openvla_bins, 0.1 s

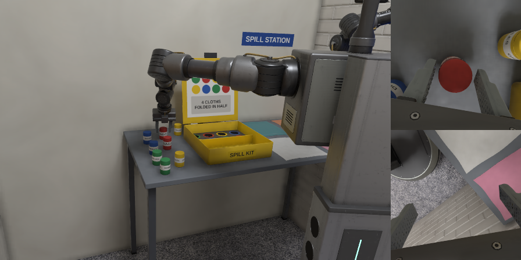R 597 -160 1259, -4 94 33, 11 -32 94, 110. L -162 -1 1469, -10 77 62, 98 -2 19, 52. Base. Camera 1340, 4 -94 -33

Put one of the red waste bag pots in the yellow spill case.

128 128 128 128 128 128 255 128 128 128 128 128 128 116 128 128 128
